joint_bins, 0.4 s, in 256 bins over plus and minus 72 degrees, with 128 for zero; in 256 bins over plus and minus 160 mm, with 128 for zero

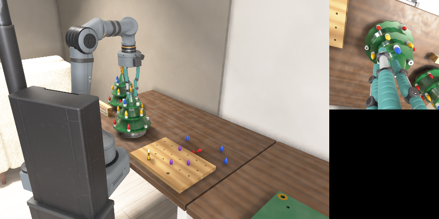R joints -52 68 0 93 -33 104 99, 419 47 232, 0 0 -100, -53 85 0, 29. Torso joints 663. Base. Camera -592 -503 664, 85 32 -41, 36 -93 1

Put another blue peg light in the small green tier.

146 137 140 133 138 105 111 58 128 128 128 128
